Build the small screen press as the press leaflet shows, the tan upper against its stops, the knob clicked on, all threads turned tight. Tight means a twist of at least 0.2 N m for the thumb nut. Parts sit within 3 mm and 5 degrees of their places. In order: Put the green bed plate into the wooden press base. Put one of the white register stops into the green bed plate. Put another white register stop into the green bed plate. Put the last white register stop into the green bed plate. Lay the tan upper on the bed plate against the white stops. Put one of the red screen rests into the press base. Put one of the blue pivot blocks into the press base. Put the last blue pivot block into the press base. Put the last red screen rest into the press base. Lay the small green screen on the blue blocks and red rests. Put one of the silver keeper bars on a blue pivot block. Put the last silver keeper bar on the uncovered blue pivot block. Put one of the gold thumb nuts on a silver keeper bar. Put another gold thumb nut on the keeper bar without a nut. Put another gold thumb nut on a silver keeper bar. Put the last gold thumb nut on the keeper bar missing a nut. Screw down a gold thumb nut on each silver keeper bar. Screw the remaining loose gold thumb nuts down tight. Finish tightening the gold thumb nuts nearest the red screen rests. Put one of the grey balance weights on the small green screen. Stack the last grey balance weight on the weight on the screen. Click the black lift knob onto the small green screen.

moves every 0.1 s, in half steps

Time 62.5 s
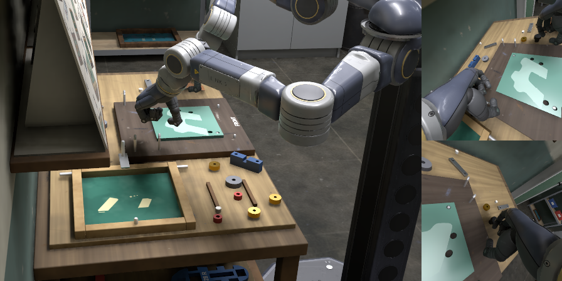C527 R490666651508600502422505563015t517525606i517568608m506543570r490540562l478540556e517588706 L483660581520596518585492448015t517474606i517432608m506457572r490459563l478461556e551614503

R409504572498516509500r500500502l501499503 L558480385491490511500m500500502r500500502e597482432
R414516569500516508500r500500502 L562488378489490512500r500500502l500500502e609490439
R422526562500514508500r500500502 L562498378488488510500e617498450
R438530551500510506500r500500502l500500502 L561512380488488508500l500500502e617510464
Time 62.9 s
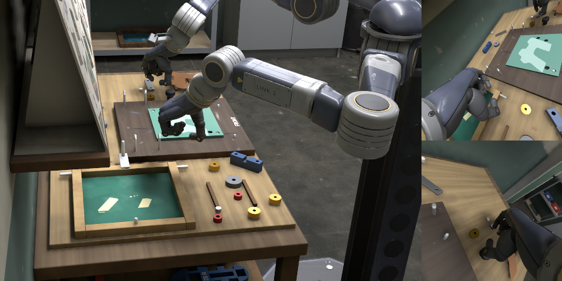C527 R470669666503600500430502571016t517525606i517568608m506543574r490540565l479539558e521591713 L496657555510599512590496457015t517474607i517432608m506457574r490459566l478461559e576611489

R453526539500508506500l500500501 L560526383488488508500e618518476
R468518526499506504500 L556544392490490507500e611524489
R482512516501504502500 L551556402490490507500e600532500
L542554421492492507500e579528506
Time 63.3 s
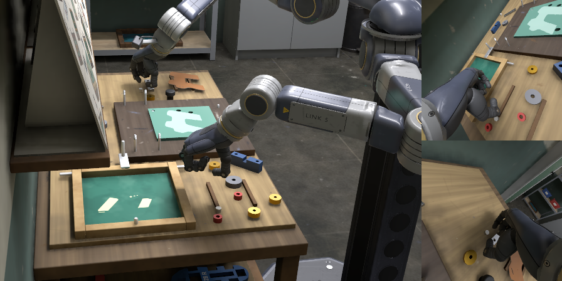C527 R462674673500600500434500575016t517525606i517568608m506543574r490540566l479539559e521594713 L508666530503600504594499465015t517475607i517432608m506457574r490459566l478461560e601617486

R498502501501500502500 L532546439493494504500
L521532458494496502500
L514518475496498501500
L507508490498498501500
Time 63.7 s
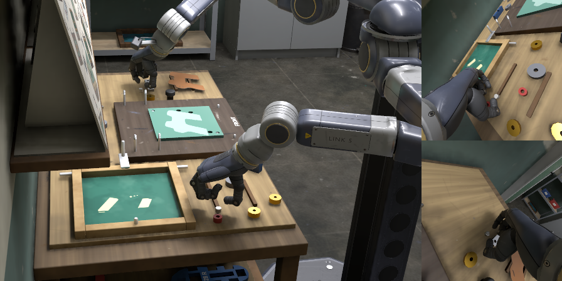C527 R461674673500600500434500575016t517525606i517568608m506543574r490540566l479539559e521595713 L513674520500600500595500468015t517475607i517432608m506457574r490459566l478461560e611621488

R502498501
hold
hold
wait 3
R501500504 L501498502
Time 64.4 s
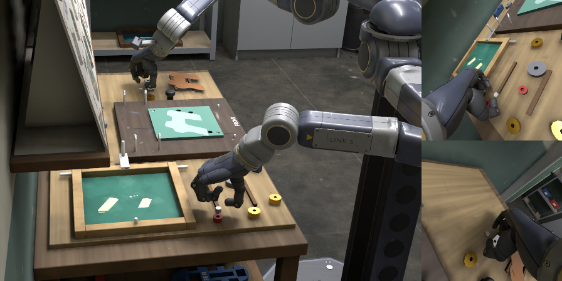C527 R461674673500600500433500575016t517525606i517568608m506543574r490540566l479539559e521595713 L513674520501600500595500468015t517475607i517432608m506457574r490459566l478461560e611621488

hold
hold
hold
R498510501t500501500i500499500 L502512501t500499500i500501500
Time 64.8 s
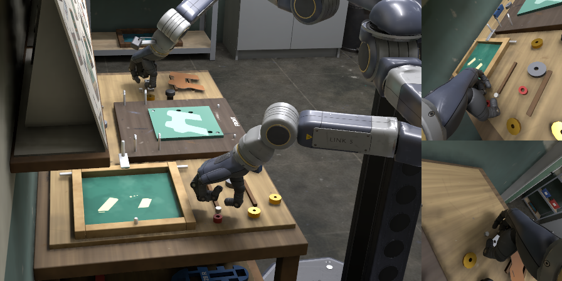C527 R461674673500600500434499575016t517525606i517568608m506543574r490540566l479539559e521595713 L513674520500600500595500468015t517474607i517432608m506457574r490459566l478461560e611621488

R496520501t500504499i501496499m500500499r500500499l500500499 L502522501t500496499i500503499m500500498r500500499l501500499
R498522499t500501500i500499500m500500501r500500501l501500500 L502524501501500502500t500499500i500501500m500499500r500501500l501500500
R500518500t500504499i500497499m500500499r500500499l500500499 L502518499t500497499i500503499m500500499r500500499l500500499
Rt500499500i500499500m500500501r500500501l500500501 Lt500501500i500501500m500500501r500500501l500500501
